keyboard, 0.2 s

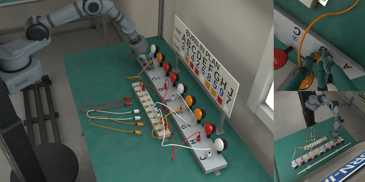R 62 1090 1395, 42 91 6, -90 42 -10, 30. Base. Camera 1945, -1 68 73, 100 2 0

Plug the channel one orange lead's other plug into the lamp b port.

> r2 s1
